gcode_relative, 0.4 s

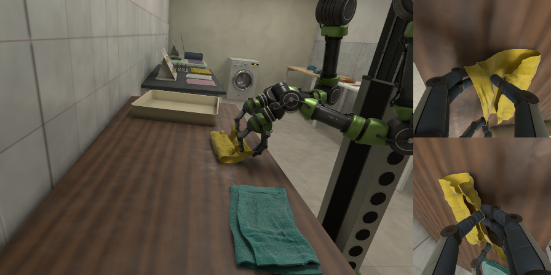R 435 -67 884, 41 13 -90, -91 5 -41, 0, tips 0 -5 147, 12 5 148, -12 4 147. L 420 67 862, 18 -14 -97, 98 4 18, 29, tips 0 24 145, 12 -23 147, -12 -23 147. Base. Camera 658 933 1249, -8 -92 -37, -99 4 10

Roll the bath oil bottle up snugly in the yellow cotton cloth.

T2 G91 G1 X0.0 Y0.0 Z0.0 A0.3 B-0.6 C0.2 S28.1
T2 M100 (thumb) 0.0 -2.6 0.0
T2 M100 (index) 0.0 2.7 0.0
T2 M100 (middle) 0.0 2.7 0.0
